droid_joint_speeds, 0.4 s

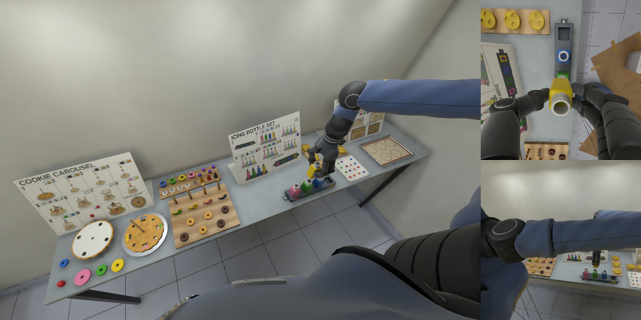R joints 98 76 -116 122 -73 -7 -50, 548 -486 204, 0 2 -100, -100 -7 -1, 32, tips 0 -28 176, 15 26 177, -15 26 178. Torso joints 875. Base. Head -15 50. Camera 138 -21 886, 61 -16 -77, -26 -97 0

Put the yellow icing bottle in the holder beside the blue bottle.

[-0.12, 0.23, 0.05, -0.41, 0.09, 0.05, -0.69, 0.89, 0.000, 0.000, 0.000, 0.000, 0.000, 0.000, 0.000, 0.000, 0.000, 0.000, 0.000, 0.000, 0.000, 0.00, 0.00]
